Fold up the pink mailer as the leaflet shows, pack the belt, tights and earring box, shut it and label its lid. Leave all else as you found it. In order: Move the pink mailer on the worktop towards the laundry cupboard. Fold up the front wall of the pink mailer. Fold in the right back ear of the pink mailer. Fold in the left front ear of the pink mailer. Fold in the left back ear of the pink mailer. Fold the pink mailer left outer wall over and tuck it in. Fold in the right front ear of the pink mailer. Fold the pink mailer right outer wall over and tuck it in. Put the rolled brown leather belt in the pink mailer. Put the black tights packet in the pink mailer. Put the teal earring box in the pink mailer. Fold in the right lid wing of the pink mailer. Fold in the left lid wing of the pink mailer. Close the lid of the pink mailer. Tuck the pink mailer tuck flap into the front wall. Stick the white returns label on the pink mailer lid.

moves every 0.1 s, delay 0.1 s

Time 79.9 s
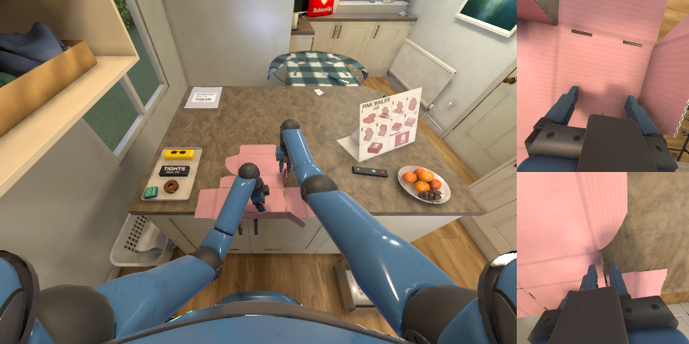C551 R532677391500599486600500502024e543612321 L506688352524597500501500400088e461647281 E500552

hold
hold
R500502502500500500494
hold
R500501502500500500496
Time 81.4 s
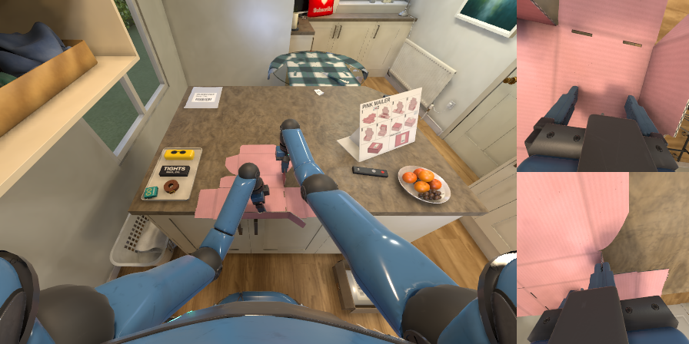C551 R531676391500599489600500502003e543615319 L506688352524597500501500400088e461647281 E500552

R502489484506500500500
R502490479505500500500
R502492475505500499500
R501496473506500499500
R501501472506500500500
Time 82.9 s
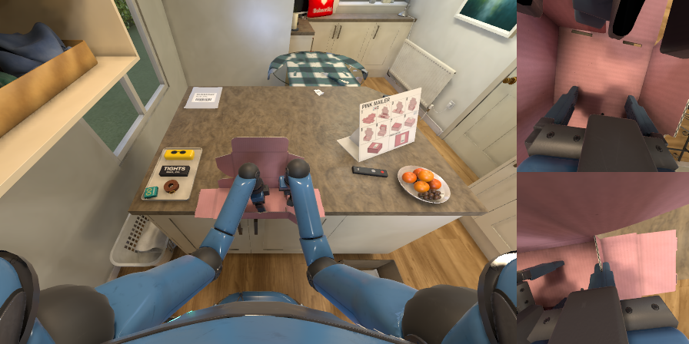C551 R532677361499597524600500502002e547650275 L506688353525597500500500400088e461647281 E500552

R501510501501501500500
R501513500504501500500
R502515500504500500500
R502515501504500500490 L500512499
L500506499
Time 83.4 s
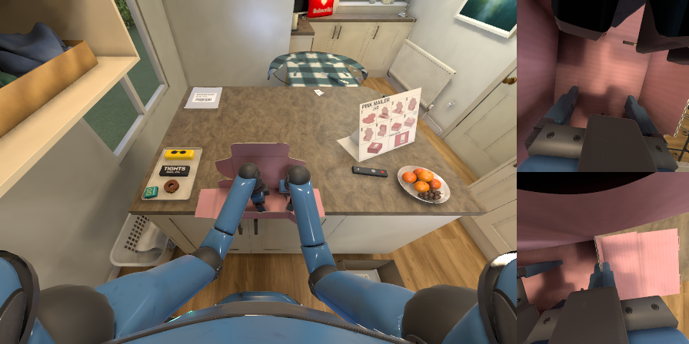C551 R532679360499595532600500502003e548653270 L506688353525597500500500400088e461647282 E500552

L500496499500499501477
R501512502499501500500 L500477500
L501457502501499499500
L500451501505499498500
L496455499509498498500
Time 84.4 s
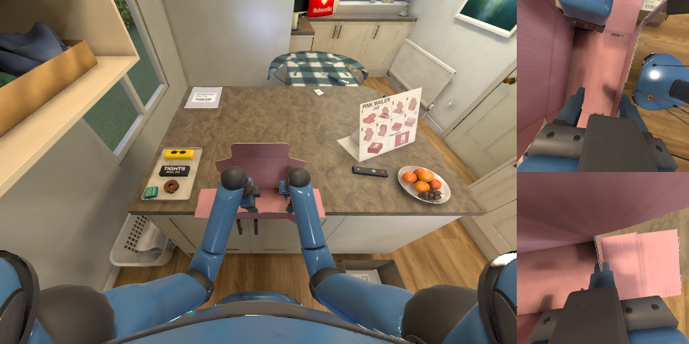C551 R532679360499594533600500502002e548653268 L492665338520595524504523403065e454654264 E500552

L466512467503500509500
L466512467502500509500
L466513467500499510500
L467515467499499509500
L469519470498499508500
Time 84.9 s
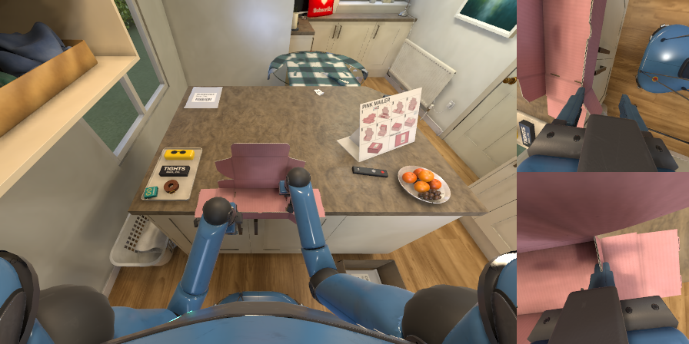C551 R532679360499594533600500502002e548653268 L475671321506596527501527404065e446656245 E500552

L479531481
L489541493
L486535506
L480523516
L481512526
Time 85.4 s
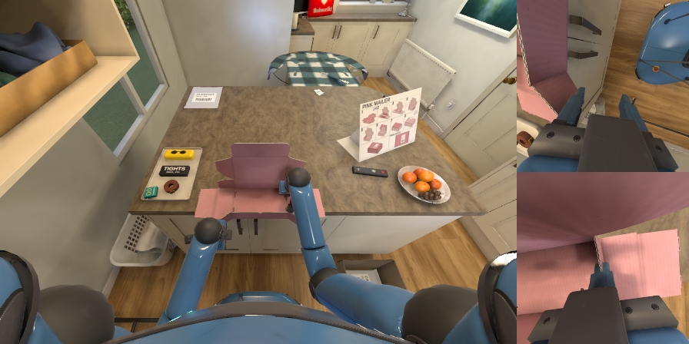C551 R532679360499594533600500502002e548653268 L463688316500597526500526403065e441655228 E500552

L487505533
L496501536
L504499535498500501500
L514496531496500501500
L523494525494500500500
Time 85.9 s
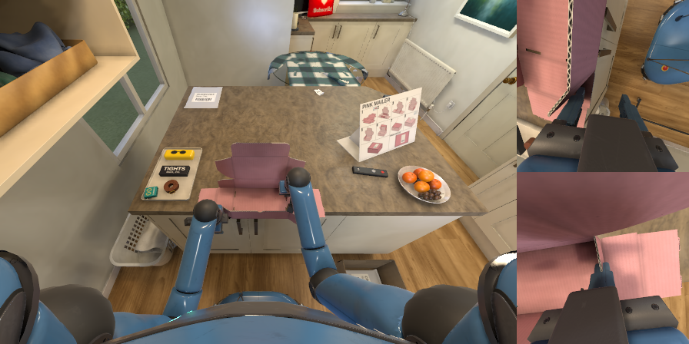C551 R532679360499594533600500502002e548653268 L462688333500597523500523403064e446656246 E500552

L529491517493500500500
L533489509493500500492
L535490501494500500500
L533491497496500500472
L527494500498500499500
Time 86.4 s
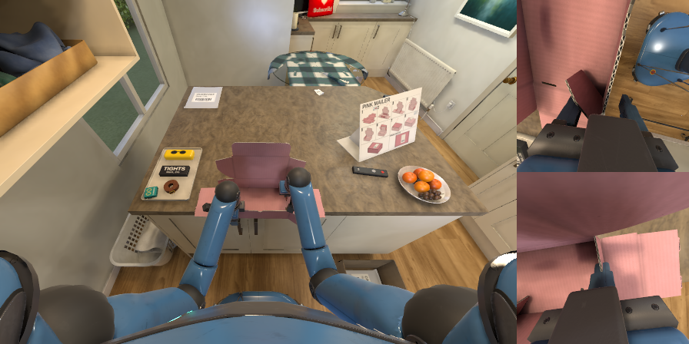C551 R532679360499594533600500502002e548653268 L479683336500599512501512401065e452655260 E500552

L519496504
L510499504
hold
hold
L500501502500500499473
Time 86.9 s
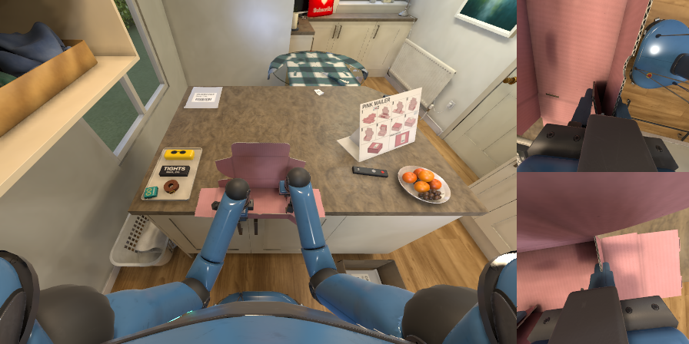C551 R532679360499594533600500502002e548653268 L484681336501599512501512401037e454654263 E500552

hold
hold
hold
L500501502499500500540
L500501502499500500540
L500501502500500500540
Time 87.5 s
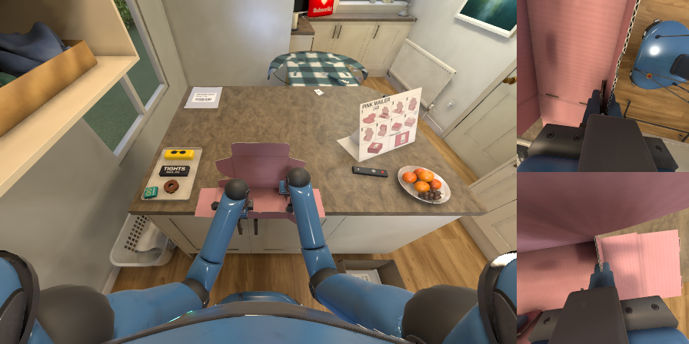C551 R532679360499594533600500502002e548653268 L484681336501599512501512401015e453654262 E500552

L500501502500500500540
L501501502500500500539
L501501502
hold
hold
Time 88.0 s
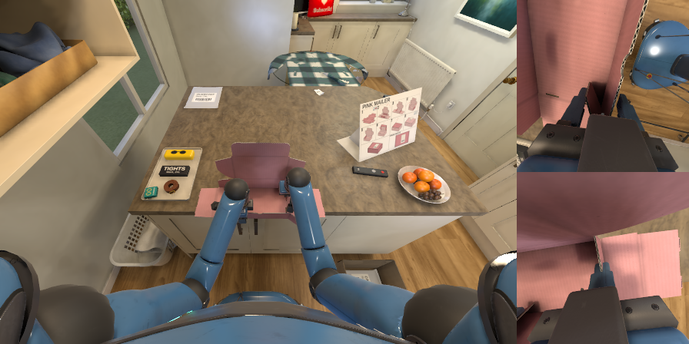C551 R532679360499594533600500502002e548653268 L484681336501599512501512401064e453654262 E500552

L501500504
L500493514501500500500
L500486523502500499500
L501484518504500499500
L501483508506501498500
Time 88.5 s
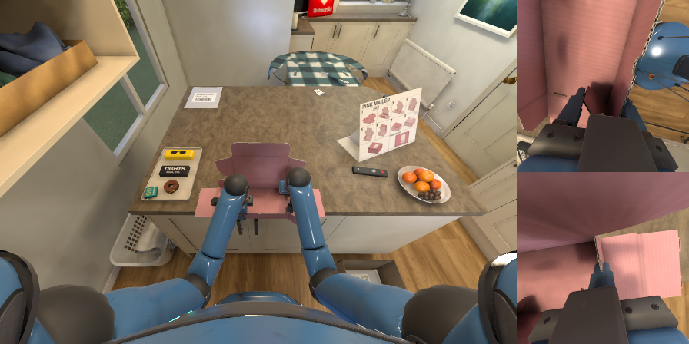C551 R532679360499594533600500502002e548653268 L484677342502599515501515401065e455653267 E500552

L500477501509501497500
L500473499510500496500
L500483499
hold
L501501503500500500500
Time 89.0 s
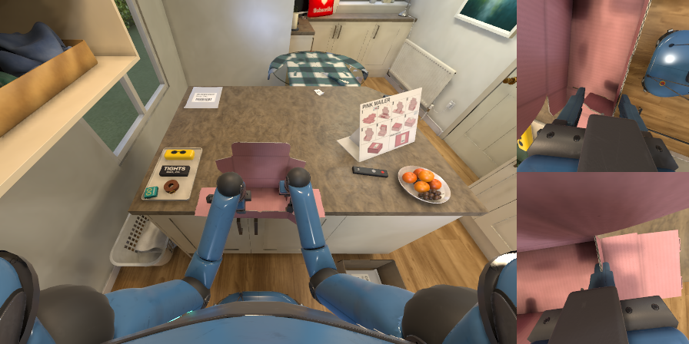C551 R532679360500594533600500501002e549653268 L484667342507596527501527404064e454654264 E500552

hold
hold
hold
L499501501499498499460
L488501500497490491460
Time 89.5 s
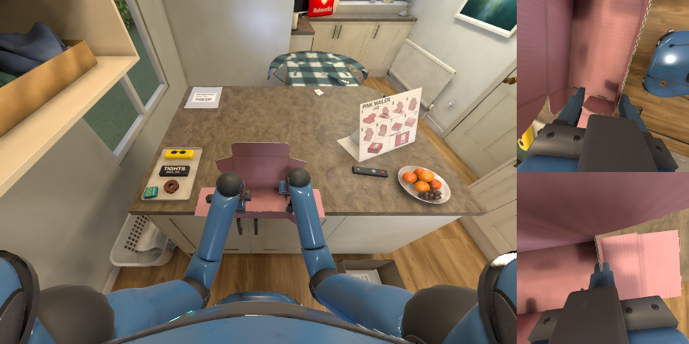C551 R532679360499594533600500501002e548653268 L484667342507596528501528404064e454654264 E500552

L476500500494482482460
L470499500492478478500
L470500502491477478500
L472502506489477478460
L475503511486477478462
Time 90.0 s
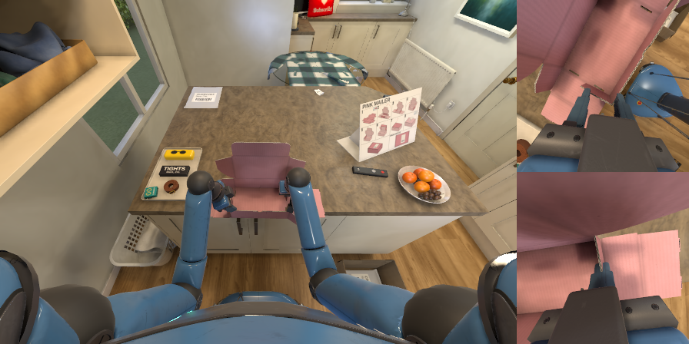C551 R532679360499594533600500501002e549653268 L470666341532592522542507410031e446655261 E500552

L478505517483478478500
L480507521481479479500
L482508524480481481500
L484509526478482482500
L484509527476483483500
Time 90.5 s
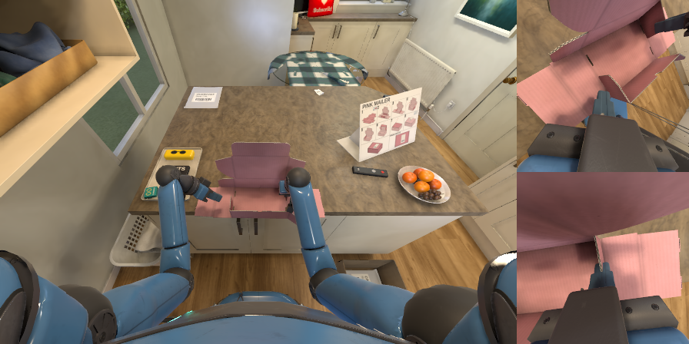C551 R532679360499594533600500501002e548653268 L458669351560579510567457439000e439651274 E500552

L484508528476484484500
L485507529478483484500
L486508530480482484500
L490508531484483486500
L494508533488486490500
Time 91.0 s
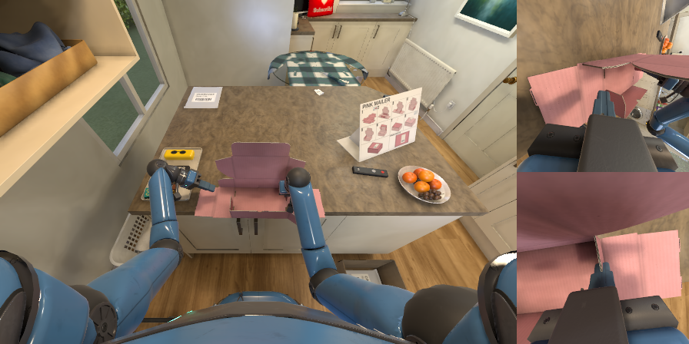C551 R532679360499594533600500502002e548653268 L450673366581559504559420487000e429642290 E500552

L499508534494491495500
L505508533
L518508522
L528508508
L525509489501498503500
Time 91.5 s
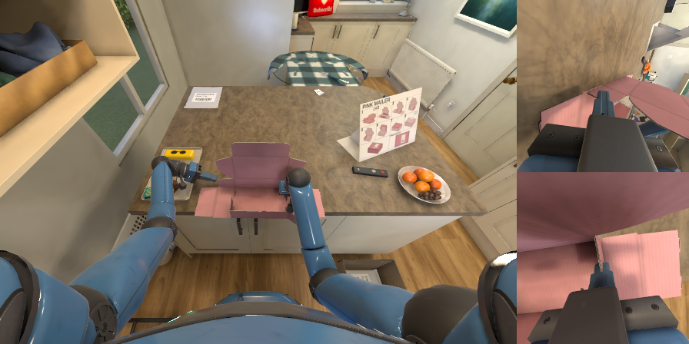C551 R532679360499594533600500502002e548653268 L454677380584553508553415499000e429636299 E500552

L516507475503496507500
L514506471506493512500
L516503474507492515500
L521503478508491518500
L524502483509492521500
